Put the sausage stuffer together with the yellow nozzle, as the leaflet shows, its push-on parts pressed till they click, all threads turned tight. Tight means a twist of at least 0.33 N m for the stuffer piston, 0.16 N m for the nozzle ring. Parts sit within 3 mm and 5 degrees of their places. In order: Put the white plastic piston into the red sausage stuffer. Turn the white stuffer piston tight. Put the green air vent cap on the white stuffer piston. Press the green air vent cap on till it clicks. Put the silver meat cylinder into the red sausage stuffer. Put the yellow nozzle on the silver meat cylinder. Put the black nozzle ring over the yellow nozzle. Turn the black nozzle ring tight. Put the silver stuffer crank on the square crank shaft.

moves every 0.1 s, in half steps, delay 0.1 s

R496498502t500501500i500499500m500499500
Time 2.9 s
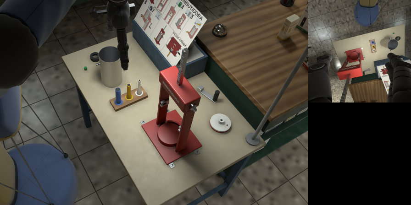C555 R476699446500600500477500597152t500408677i515590678m485590678e435602343

R497506492t500509500i500491500m500491500
R500518478502500502500t500512500i500488500m500488500
R502538456506500503500t500511499i500489499m500489499
R504560433508498505500t500508499i500491499m500491499e517558414
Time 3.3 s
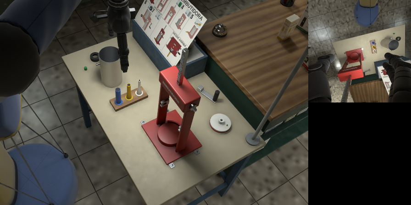C555 R477702443499600501477498597139t500418677i515580679m485580679e436604340

R507576421511498507500t500506500i500496500m500496500e517572400
R507586421513498509500t500499501i500498501m500498501e519584396
R510594429513496511500t500510503i500489502m500489502e519594400
R512598437515496513500t500502500i500498500m500498500e518600404
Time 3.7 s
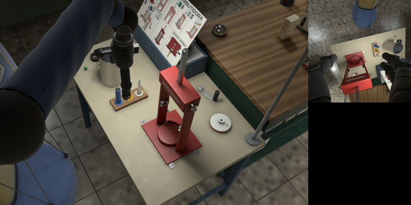C555 R478720425493599511476488596128t500423677i515574679m485574679e439619318

R517600440517498513500t500506500i500496500m500496500e512604409
R523602444517498513500t500514500i500490500m500490500e511606417
R531602443517496511500t500498499i500503499m500503499e508604427
R537596443517496511500e503594438
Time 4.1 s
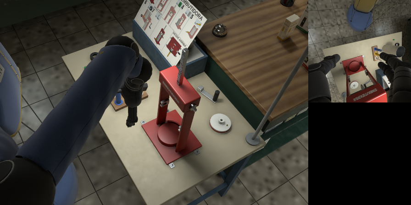C555 R483744412483596523475473593107t500435678i515564679m485564679e442641299

R543592438515498509500e499584446
R546586434513500507500e498574456
R550580427513500507500e495566462
R553574423511498507500t500499500e498556472
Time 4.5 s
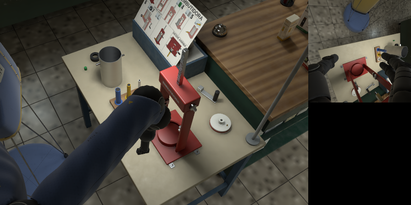C555 R493765397475590534476460588123t500427677i515572678m485572678e442659287

R551568423508498505500e504562478
R548562426506500503500e504574474
R539550436504500502500e504572478
R528532453502500500500e505558486
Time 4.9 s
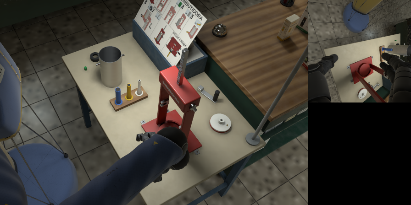C555 R503780379470586541477452585124t500426677i515572678m485572678e442674281

R514514475500500500500e506532495
R503502494500500500500e504514500
hold
R498496502
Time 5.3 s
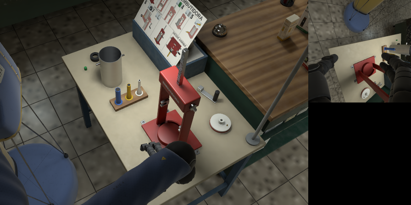C555 R506784374470585542478450584124t500426677i515572678m485572678e442682279

hold
hold
hold
R496494504
hold
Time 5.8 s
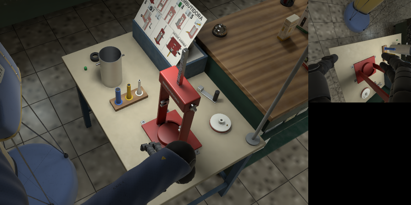C555 R506784374470586542477451584124t500426677i515572678m485572678e442682279

R496494502
hold
hold
hold
B501497503
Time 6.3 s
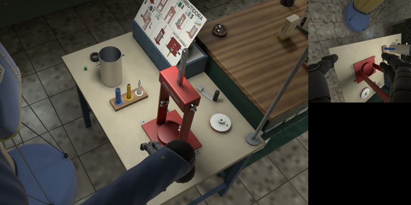C555 R506783375470586542477451584124t500426677i515572678m485572678e442682279

B504491507
B507486511
B510480516
B512474521
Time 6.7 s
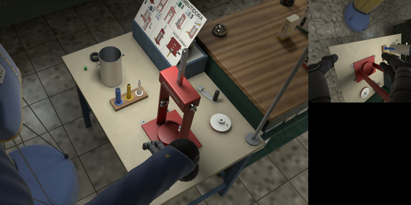C555 R510783375469586541476451584124t500426677i515572678m485572678e448682278

B514470525
B517466528
B519463530
B520460532
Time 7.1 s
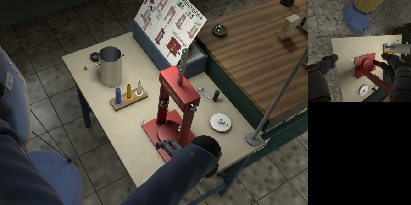C555 R524783378466586539470451582124t500426677i515572678m485572678e469682277

B520458534
B521457535
B522457535
B521458535
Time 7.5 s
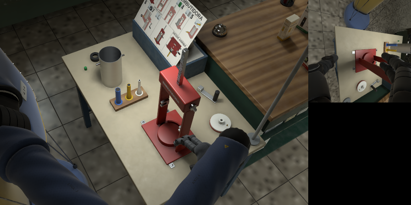C555 R543783383462586535461451578124t500426677i515572678m485572678e499682277

B520459534
B519462531
B517465528
B515469525
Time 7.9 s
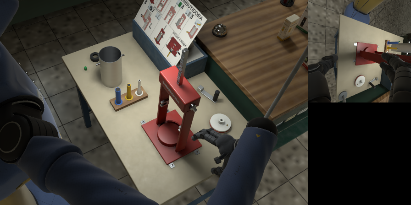C555 R561783390458586531453451573124t500426677i515572678m485572678e528682280

B513474522
B510478518
B507484513
B505490508
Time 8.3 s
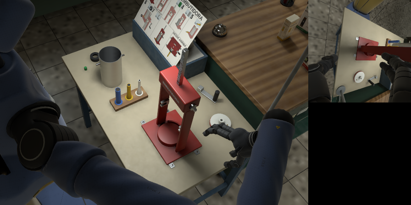C555 R573783396456586528448451570124t500426677i515572678m485572678e547682283

hold
hold
hold
hold
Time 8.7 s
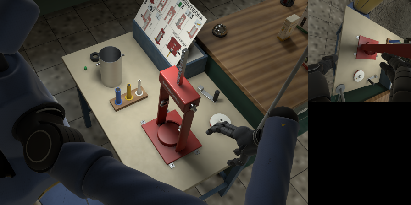C555 R575783397456586527447451569124t500426677i515572678m485572678e551682284

hold
R499508514500500498500e509512513
R499516534497500494500e518518526
R501532560495498490500e531512553
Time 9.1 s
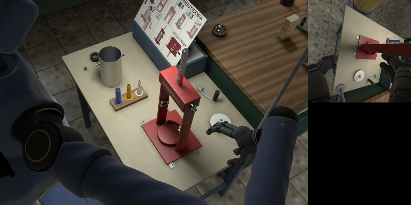C555 R575784398457586527447451569124t500426677i515572678m485572678e552683285

R505546580495498488500e537500575
R508556592493500487500
R510560595493500485500
R514562595494498482500
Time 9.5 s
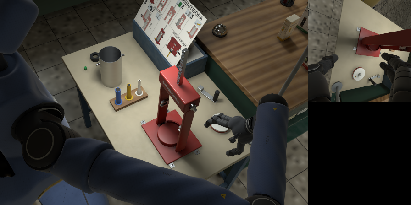C555 R578794414463590522443459571124t500426677i515572678m485572678e560683302

R518562593494498482500
R520564593494498482500e528512614
R524564592492500481500e523510620
R528562592492500479500
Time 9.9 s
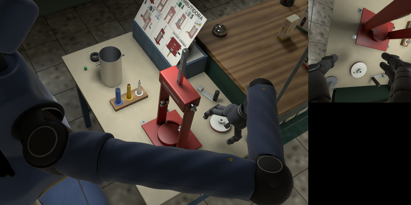C555 R583809435472595516437470572124t500426677i515572678m485572678e569685327

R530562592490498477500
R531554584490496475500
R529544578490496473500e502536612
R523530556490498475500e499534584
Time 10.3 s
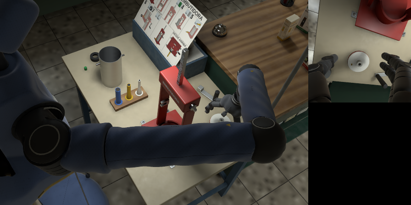C555 R591823454487599507433486573124t500426677i515572678m485572678e572688355

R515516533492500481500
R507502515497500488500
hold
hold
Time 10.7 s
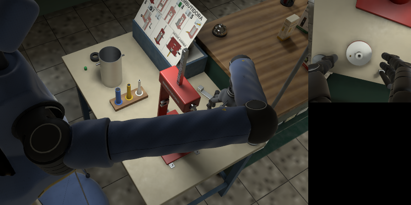C555 R596828463499600500431499572124t500426677i515572678m485572678e572692369

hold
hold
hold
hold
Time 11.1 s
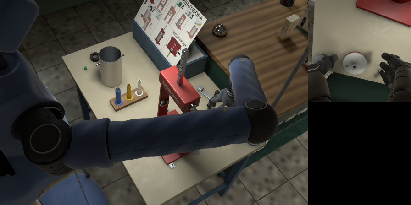C555 R596828463500600500431500572124t500426677i515572678m485572678e572692369

R500496502
R513492507500498500500
R527490514
R540494521500496500500
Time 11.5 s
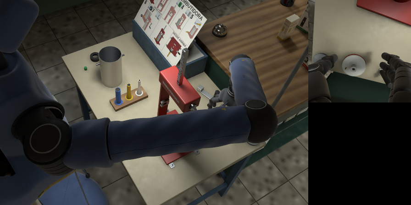C555 R597828464500600500430500572124t500426677i515572678m485572678e572692370

R542500524500492500500
R527502516500492498500
R509500507500496498500
hold
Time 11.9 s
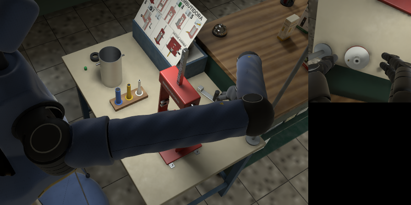C555 R606828468499600500427500569124t500426677i515572678m485572678e571693376

hold
hold
hold
R511498507
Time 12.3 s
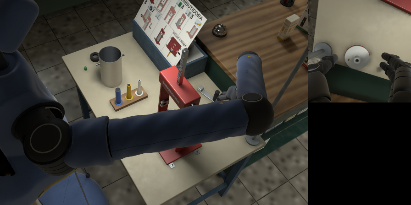C555 R606828468500600500427500568124t500426677i515572678m485572678e571693376

R523498514
R523498516500502498500
R519498514500504498500
R509496507e496502520
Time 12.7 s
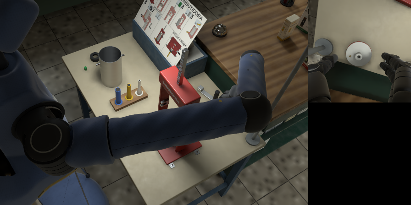C555 R611828470500600500427500569124t500426677i515572678m485572678e571694379

R500496502e497502514
hold
hold
R498536498
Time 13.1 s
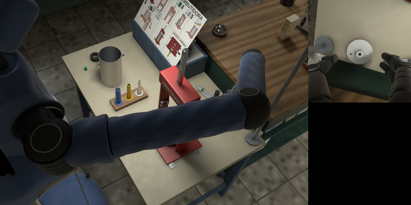C555 R612828471500600500428500570124t500426677i515572678m485572678e571694381

R498572498
R498576498
R498554500
R496528498
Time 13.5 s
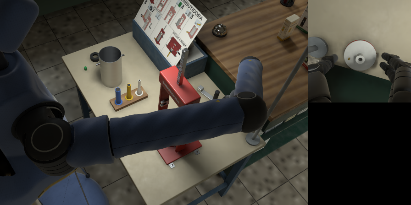C555 R612840471500600500428500570124t500426677i515572678m485572678e571702383

hold
hold
hold
R498496502t500505500i500495500m500495500
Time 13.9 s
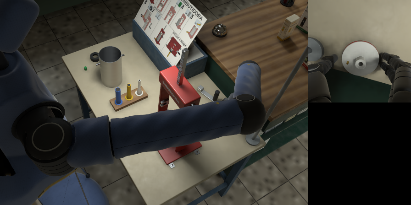C555 R612844470500600500428500570124t500426677i515572678m485572678e571705383

R498496504t500513500i500488500m500488500
Ri500488500m500488500
Ri500488500m500488500
Rt500504500i500488500m500488500
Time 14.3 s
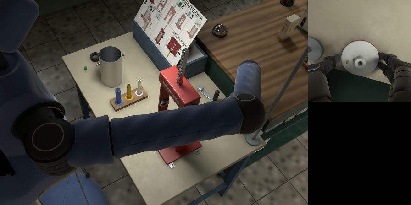C555 R612844471500600500428500570104t500436677i515563678m485563678e571705384

Rt500498500i500499500m500495500
Rt500506500i500493500m500494500
Rt500521500i500485500m500486500
Rt500531498i500476498m500478498
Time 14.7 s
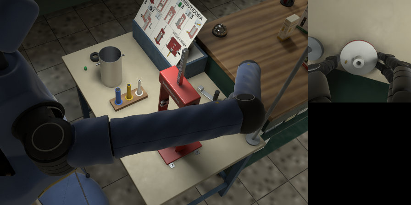C555 R612844471500600500428500570099t500436677i515558678m485556678e571705384

Rm500478498
R496496500502500502500t500536495i500471496m500472496
R496494500m500471496
R498486500i500471497e499494506
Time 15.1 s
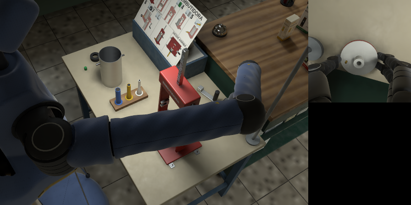C555 R612844471500600500428500570095t500439677i515556678m485555678e571705384

R498474500t500534496
R498456500
R498450498
R498464500
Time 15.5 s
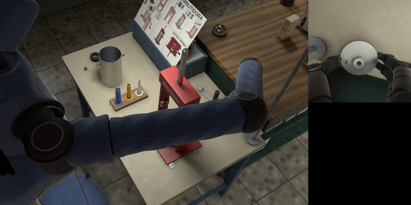C555 R612838471500600501428499570094t500439677i515556678m485555678e571701382

R498486500
R498498500498500500500
hold
R496494498500502500500
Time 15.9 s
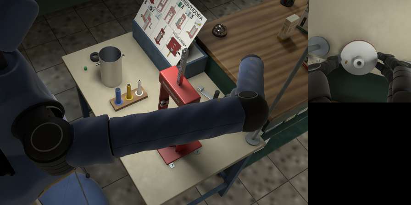C555 R612835471500600500428500570094t500439677i515556678m485555678e571699382

R491488489500512500500
R484484475500524500500
R472478452500540500500
R464474431498552500500e511498423
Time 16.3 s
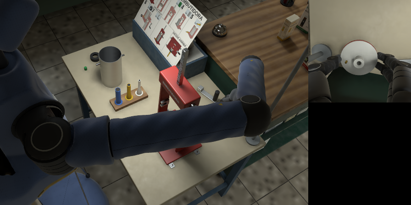C555 R610833467500600500439499579094t500439677i515556678m485555678e572698378

R462478413498558500500e510500409
R462484405498560500500e509510395
R461496401498560500500e505514397
R463512405498558502500e502522403
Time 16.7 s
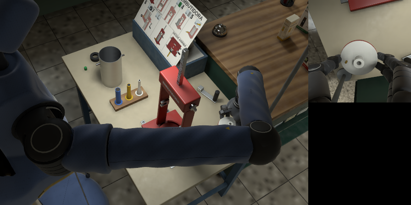C555 R601830447501600500479500598094t500439677i515556678m485555678e573698356

R469528420498550502500e499530426
R474540438498540502500e499532446
R483538463498526500500e500532472
R491530485500512500500e499526494
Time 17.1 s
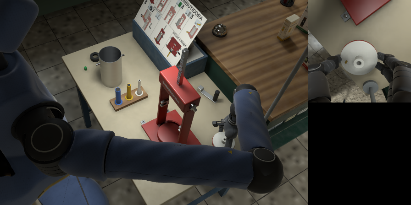C555 R595838431500600500515500599094t500439677i515556678m485555678e573703338

R493528495e500520504
R498522498
R498512500500500500500
hold
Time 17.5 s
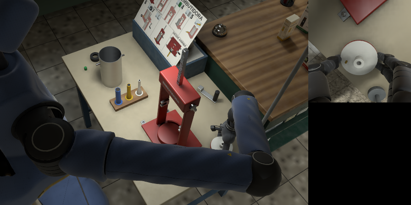C555 R594844430500600500518500598094t500439677i515556678m485555678e573707337

hold
R496500500
R498504500
hold
hold
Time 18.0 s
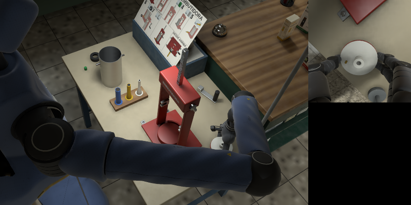C555 R594844430500600500518500598094t500439677i515556678m485555678e573707338

R498504498t500526498i500479498m500479498
Rt500509500i500493500m500493500
Rt500499500i500501500m500501500
Rt500498500i500502500m500502500
R496504498t500497500i500503500m500503500
Rt500497500i500504500m500504500
Rt500491500i500513500m500514500
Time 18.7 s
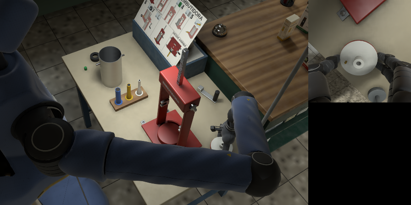C555 R594845430500600500518500598100t500435676i515558678m485557677e573708337

Rt500494500i500514500m500516500
Rt500497500i500514500m500515500
Rt500501500i500508500m500510500
Rm500505500
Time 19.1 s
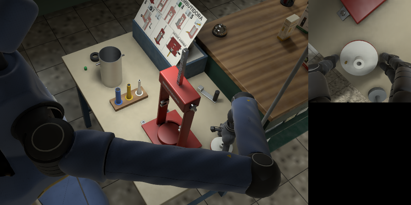C555 R594845430500600501518499598121t500429677i515572678m485572678e573708337

Rm500502500
Rt500502500i500502500m500502500
Rt500509501i500494501m500494501
Rt500518501i500486502m500486502
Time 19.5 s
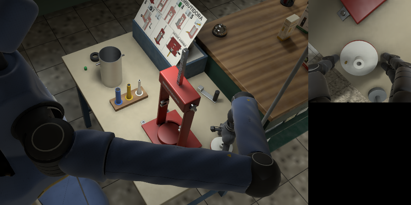C555 R594845430500600500518500598123t500430676i515574678m485576678e573708337

Rt500528500i500478502m500477502
R496500500t500530498i500477501m500477501
R498484498t500518499i500485501m500485501
R498466498t500511499i500490500m500491500
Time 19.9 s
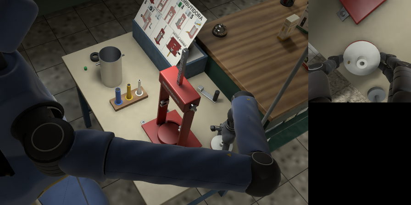C555 R594844430500600500518500598096t500446677i515564679m485563679e573708337

R496452500t500504499i500495500m500497500
R496450502t500498500i500501500m500503500
R498468502t500491499i500506499m500508499
hold
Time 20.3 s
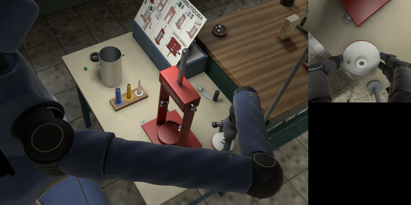C555 R594835430500600500518500598099t500443677i515565679m485565679e572704335

R498498500t500489500i500502499m500502499
Rt500492500i500501500
Rm500499500
hold
